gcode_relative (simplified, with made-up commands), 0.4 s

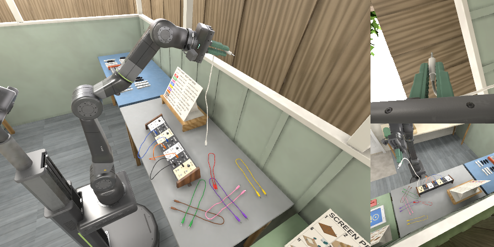R 598 -146 793, 93 -23 -29, -24 21 -95, 10. Base. Camera 164 -660 1012, 37 66 -65, 88 -47 2

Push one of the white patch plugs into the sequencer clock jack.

G91 G1 X-20.0 Y110.4 Z-2.8 A3.1 B3.8 C14.1 S0.0
